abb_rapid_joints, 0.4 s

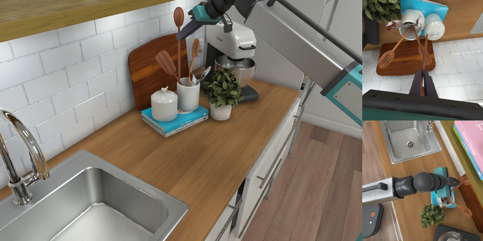R joints -15 114 292 8 -66 4, 950 282 377, 68 31 -66, -27 95 17, 10. Torso joints 619. Camera 7 829 692, 72 -43 -55, -49 -87 3
MoveAbsJ [-15.4,113.6,292.4,7.8,-65.6,3.9], vmax, fine, tool0;
g_MoveTo 9.6;
Set_torso [619.0];

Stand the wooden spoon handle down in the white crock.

MoveAbsJ [-16.5,112.3,289.1,0.9,-63.4,-5.4], vmax, fine, tool0;
g_MoveTo 0.0;
